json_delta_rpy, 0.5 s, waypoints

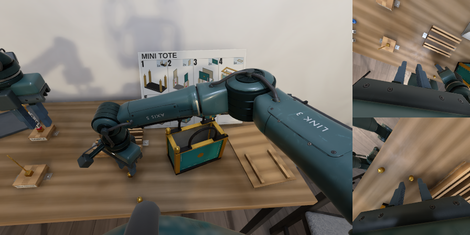R 404 95 51, 0 0 -100, 64 77 0, 34. L 460 282 223, 0 0 -100, 8 -100 0, 25. Base. Head -9 43. Camera 111 -13 523, 72 -11 -69, -15 -99 0

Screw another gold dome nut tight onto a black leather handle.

{"right": {"position": {"x": 0.0, "y": -0.1, "z": -35.0}}, "left": {"position": {"x": 0.0, "y": -0.2, "z": -0.2}, "rotation": {"roll": 0.5, "pitch": 0.3, "yaw": 0.1}}, "base": {"forward": -0.1, "left": 0.1, "turn_left": 0.0}, "head": {"pan": -0.1, "tilt": 0.0}}
